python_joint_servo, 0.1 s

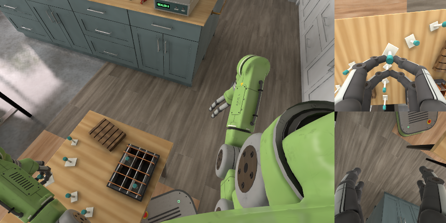R joints 36 -27 81 61 114 155 -1, 384 -414 973, 0 0 -100, 19 98 0, 126, tips 18 -74 147, 18 74 147, -18 74 147, -18 -74 147. L joints 36 -21 55 79 120 148 -144, 374 410 906, 1 1 -100, 67 -74 0, 11, tips 18 12 146, 18 -15 146, -18 -6 143, -18 5 143. Torso joints 759. Base. Camera 98 -23 1592, 51 -17 -84, -32 -95 0
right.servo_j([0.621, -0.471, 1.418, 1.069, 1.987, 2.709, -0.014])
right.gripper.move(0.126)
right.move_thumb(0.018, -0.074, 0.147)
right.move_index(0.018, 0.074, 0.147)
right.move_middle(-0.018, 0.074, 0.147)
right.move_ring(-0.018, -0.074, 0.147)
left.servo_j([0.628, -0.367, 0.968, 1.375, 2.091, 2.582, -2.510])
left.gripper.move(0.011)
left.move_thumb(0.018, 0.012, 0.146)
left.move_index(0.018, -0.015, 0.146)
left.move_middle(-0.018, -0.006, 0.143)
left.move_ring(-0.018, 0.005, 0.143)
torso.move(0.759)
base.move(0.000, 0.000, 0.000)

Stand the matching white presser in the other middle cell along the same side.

left.servo_j([0.467, -0.482, 0.992, 1.495, 2.019, 2.671, -2.300])
left.gripper.move(0.000)
left.move_thumb(0.018, -0.004, 0.138)
left.move_index(0.018, 0.008, 0.136)
left.move_middle(-0.018, 0.008, 0.136)
left.move_ring(-0.018, -0.008, 0.136)
base.move(0.000, 0.000, -0.001)
